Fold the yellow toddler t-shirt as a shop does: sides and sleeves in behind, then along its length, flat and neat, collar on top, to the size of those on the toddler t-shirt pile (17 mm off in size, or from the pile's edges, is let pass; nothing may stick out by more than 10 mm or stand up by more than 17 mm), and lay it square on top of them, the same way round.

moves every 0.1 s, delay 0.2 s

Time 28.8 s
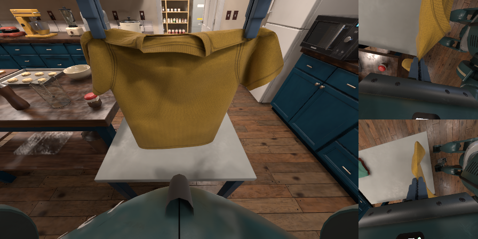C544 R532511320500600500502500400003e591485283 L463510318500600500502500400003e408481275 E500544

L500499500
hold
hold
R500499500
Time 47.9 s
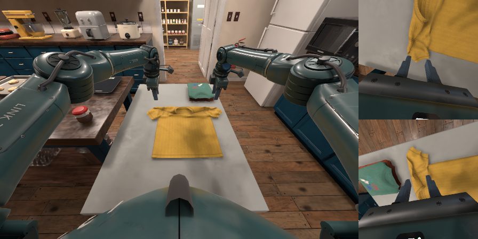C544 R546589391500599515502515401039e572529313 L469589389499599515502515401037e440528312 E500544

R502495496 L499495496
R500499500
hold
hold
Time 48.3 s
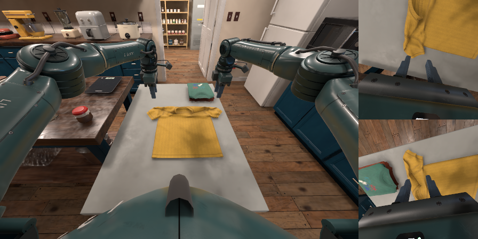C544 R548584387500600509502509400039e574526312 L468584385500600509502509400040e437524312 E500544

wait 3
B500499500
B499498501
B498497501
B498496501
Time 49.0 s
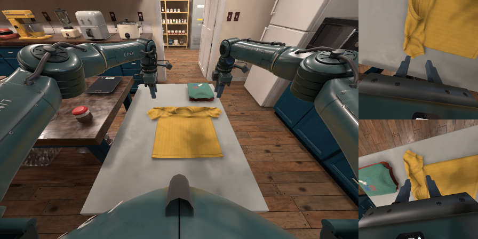C544 R548584387500600509502509400039e574526312 L468584385500600509502509400040e437524312 E500544

B497494501
B497493501
B497493502
B496493502
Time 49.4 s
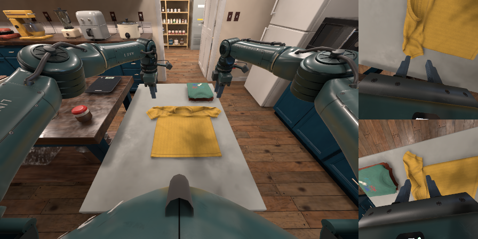C544 R548584387500600509502509400039e574526312 L468584385500600509502509400040e437524312 E500544

B496492502
B496491502
B496491502
B495491503
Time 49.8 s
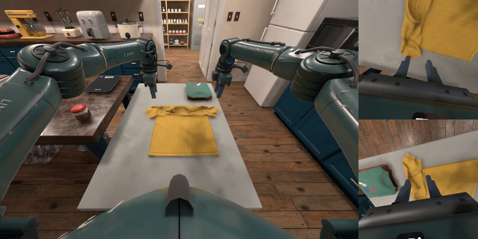C544 R548584387500600509502509400039e574526312 L468584385500600509502509400040e438524312 E500544

B495491503
B495490502
R500500500 B495490502
B496491502
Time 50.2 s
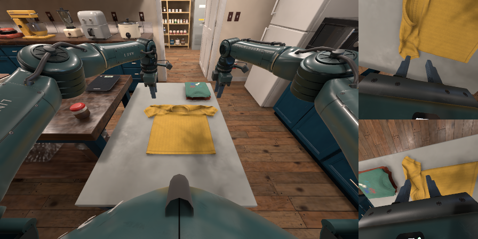C544 R548584387500600509502509400039e574526312 L468584385500600509502509400040e438524312 E500544

B496492502
B496492502
B496493502
B497494502
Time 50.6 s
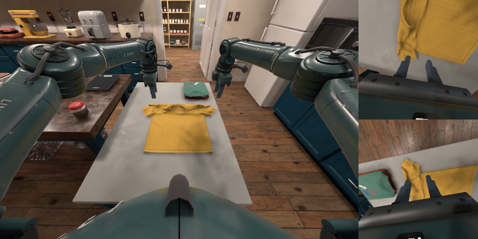C544 R548584387500600509502509400039e574526312 L468584385500600509502509400040e437524312 E500544

B497494501
B498495501
B498496501
B499497501
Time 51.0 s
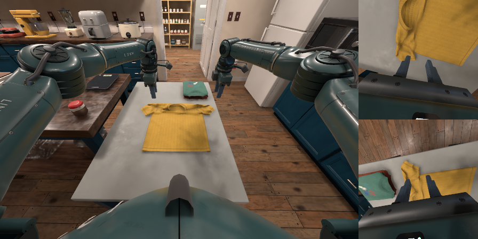C544 R548584387500600509502509400039e574526312 L468584385500600509502509400040e437524312 E500544

hold
hold
hold
hold
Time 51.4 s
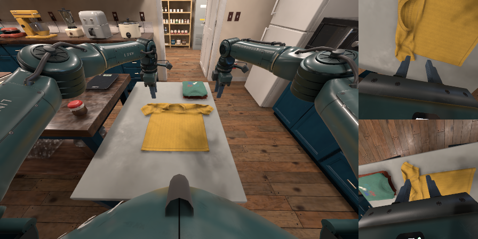C544 R548584387500600509502509400039e574526312 L468584385500600509502509400040e437524312 E500544

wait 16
E498499
E483497
E458492
E426485
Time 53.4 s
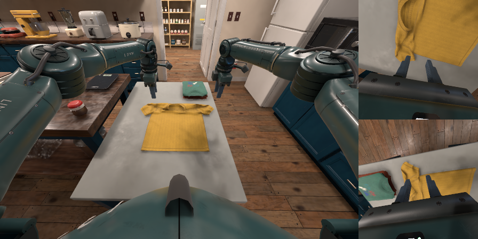C544 R547584387500600509503509400039e574526312 L467584385500600509503509400040e437524312 E500544

E395479
E370474
E353471
E345469
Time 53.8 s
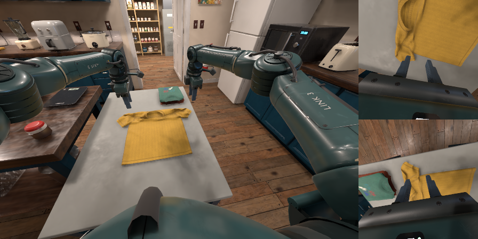C541 R515585393498600509522509403039e556527324 L437584375498600509522509403040e423525297 E488542

E347469
E359472
E381476
E410482
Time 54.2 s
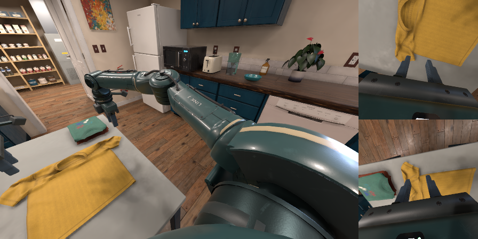C533 R406587361493600505580509441039e481529336 L358587297493600505580509441040e398528228 E448534

E444489
hold
hold
hold
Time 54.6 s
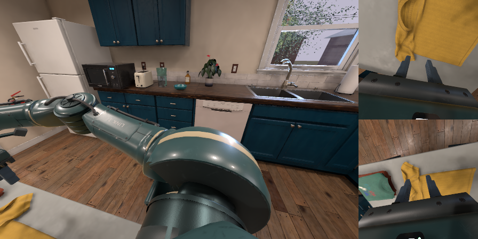C528 R358589307491600502598509481039e437531317 L343589228491600502598509481040e409530183 E422528

hold
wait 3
E511502
E533507
E564514
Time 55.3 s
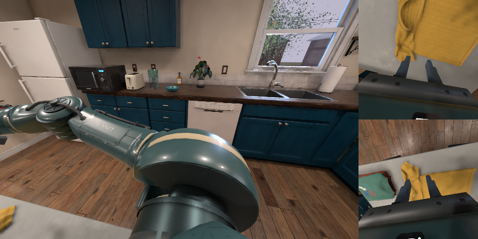C528 R355589301491600501599509485039e434532314 L343589222491600501599509485040e410530180 E420528

E596522
E624528
E643532
E654534
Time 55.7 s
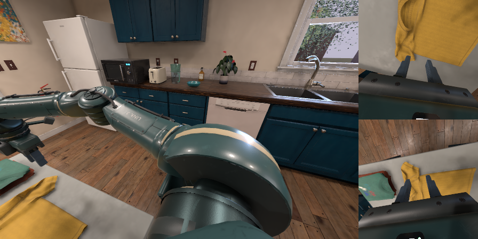C530 R375588332492600503593509464039e455530327 L346588258492600503593509464040e402529201 E433531

E655535
E646533
E627529
E599522
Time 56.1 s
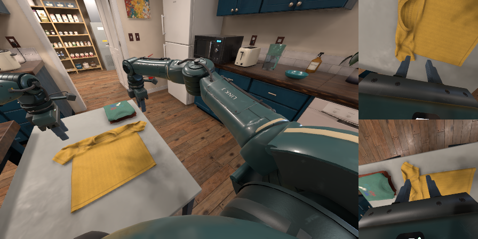C539 R462585388495600508553509415039e523527337 L394585346495600508553509415040e405526267 E470539

E566515
hold
hold
hold
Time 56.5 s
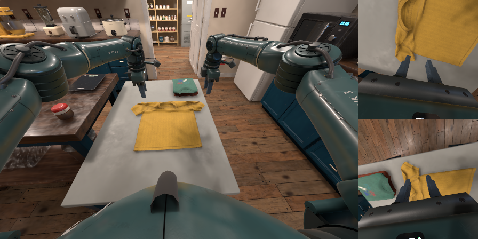C545 R539583389499600509508509401039e570525316 L460583384499600509508509401040e433524309 E497545

hold
hold
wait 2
B497499500
B486495501
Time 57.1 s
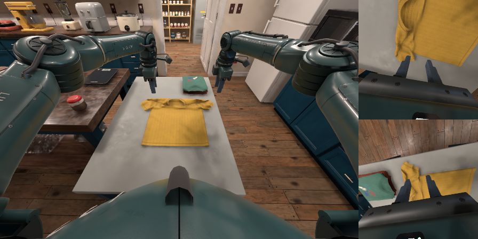C546 R548583387500600509502509400039e574525312 L468583386500600509502509400040e437524312 E500546

B472489502
B459485502
B450482502
B446480503
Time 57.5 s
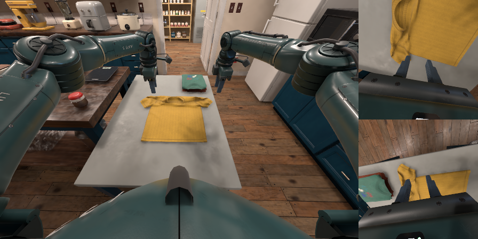C546 R548583387500600509502509400039e573525314 L468583385500600509502509400040e437524314 E500546

B448480503
B454482502
B463486502
B476491501
